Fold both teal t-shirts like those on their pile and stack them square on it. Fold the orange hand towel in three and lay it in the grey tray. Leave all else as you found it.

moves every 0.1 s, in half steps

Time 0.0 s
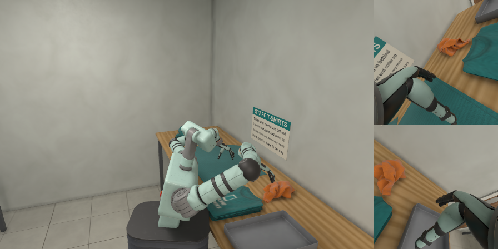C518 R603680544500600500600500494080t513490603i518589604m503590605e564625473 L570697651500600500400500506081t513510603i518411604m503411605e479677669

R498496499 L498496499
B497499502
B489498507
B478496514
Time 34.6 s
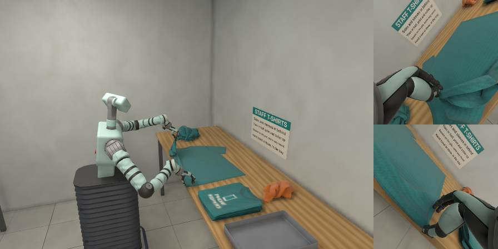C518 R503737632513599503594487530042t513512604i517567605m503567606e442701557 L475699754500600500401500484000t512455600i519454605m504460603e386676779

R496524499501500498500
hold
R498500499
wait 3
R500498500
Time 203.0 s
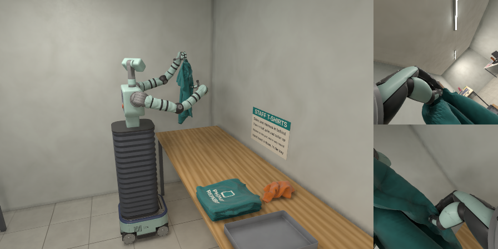C518 R513598816416509553554500584000t513535603i516547605m504546605e484626732 L498537814518558420487582556000t513462602i518456604m503453604e444587863

hold
hold
R500494484499502496500 L497498503502496499500
R505490467498506492500 L495502512504492499500
R511486451497508488500 L495506518504488501500
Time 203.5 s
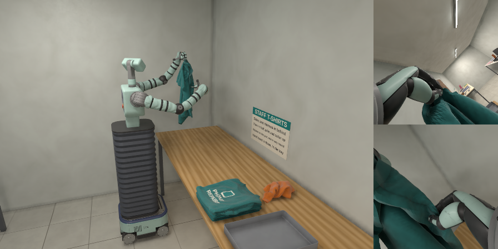C518 R515597812418513556556498583000t513535603i516547605m504546605e484626729 L498538816522559422485581557000t513462602i518456604m503453604e443588865

R515482440494510485500 L494508522505486503500
R515476436493512483500 L494512524507484502500
R515474436493514481500 L495516526506482500500
R513470442492514477500 L497520528506480500500
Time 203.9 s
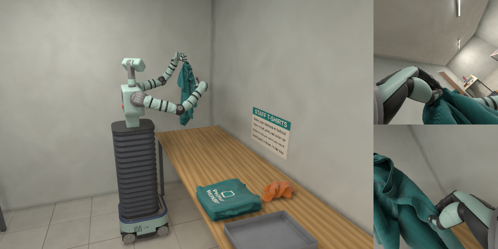C518 R519593798427527563564494577000t513535602i516547605m503546605e486625718 L498542822531562428476578558000t514462602i518457604m503453604e440591871

R510464447491514475500 L497524528507478502500
R508460454489516476500 L497526528505478505500
R504456462489514476500 L499530527505480505500
R501452466489514476500 L499534527505480503500
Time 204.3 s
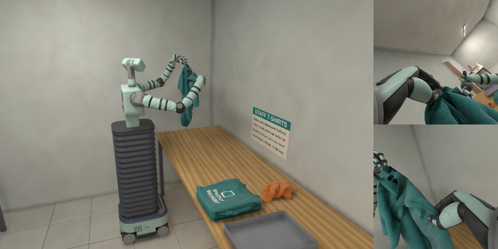C518 R522585789441544568571487570000t513535602i516547605m503546605e488619709 L499549829540566437464575556000t513462602i518457604m503453604e434596878

R502450468487514477500 L501538525505480503500
R500448471487514477500 L502540522505480503500
R497446476487514477500 L501540520505482503500
R497446480487516477500i501485494 L501540518505484503500
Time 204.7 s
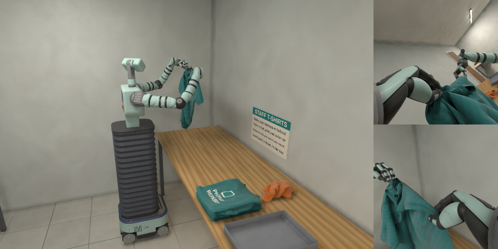C518 R523574783459560568575481563000t514536602i516547605m503545605e489609703 L500559834548569446454572552000t513462602i518457604m503452605e429602884

R495444483487516475500 L502540514505484503500
R492444488485516477500 L503538510502484501500
R492444494485518477500t501516493m500495497 L502536506501486502500
R491444498485518477500e499450513 L502534499501486502500m500507497
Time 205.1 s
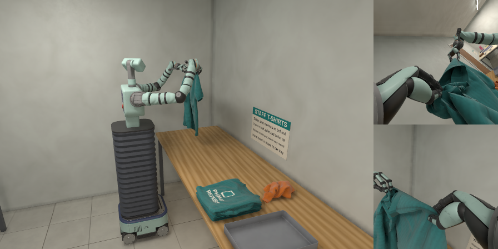C518 R523563781480574565579473555000t515535603i517546605m503544604e488597701 L502568836552571453447571547000t512462602i518457604m503451605e424608888

R490444501485518477500e498448515 L504532493500488500500
R490444503483518478500 L506532486500488500500t503486494
R490444503483518478500 L509532481500488500500
R489444505484518480500 L510532475500490500500
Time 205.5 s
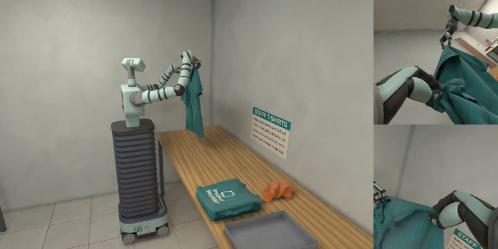C518 R522552782501583556581466548000t515536603i517547605m503544604e487584704 L504576833557571458443571542000t512461602i518457604m502451605e422612888

R488440508484518480500 L510530468502492499500
R485440513484520480500 L511528464502492499500t503485493
R485442514486520479500 L511528464500492500500i499510496
R487454514489514482500 L507520471
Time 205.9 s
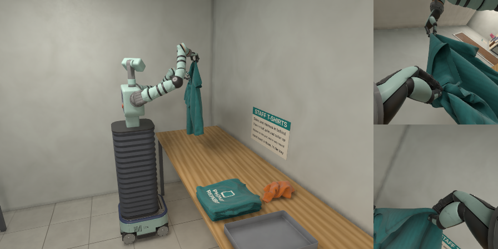C518 R520540785521587544582459541000t515536603i517547605m503544603e483571710 L507583826559571461441571539000t512461602i518457604m502451606e424616886

R490468509493510490500 L504512478500496500500t503486493
R493482504496506495500 L501504487t503491496i499506497m501506497
L498500494t502502501i500498500m501502499
R497498497 Lt501509502i500493501m501500499
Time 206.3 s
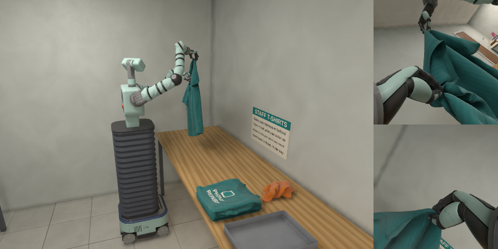C518 R520537786526588541582458539000t515536603i517547605m503544603e482566713 L508585824560571462440571538000t512463603i518456604m503450606e425617885

Lt501510502i500493501
Lt501510501i500493501
Li499492501m500500499
Lt500505500i499490501m500497499
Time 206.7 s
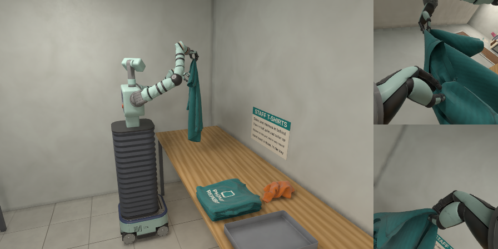C518 R520537786526587541582458539000t515536603i517547605m503544603e482567713 L508585824559571462440570538012t513473604i518450605m503447606e425617885

Li499490501
Li499491501
Li500493501m501502499
hold
